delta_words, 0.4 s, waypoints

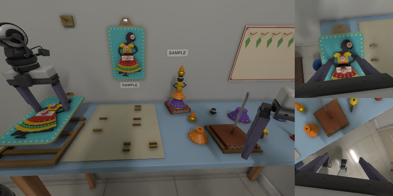R 294 240 152, 0 100 0, 81 0 -59, 128. L -380 240 399, 0 99 16, 100 -1 9, 98. Base. Head 36 26. Camera 334, 0 44 90, 100 0 0

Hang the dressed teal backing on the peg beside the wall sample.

R right 0 L right 5 up 70 away 35 tipaway 25 tipleft 1 close 10 B500500500
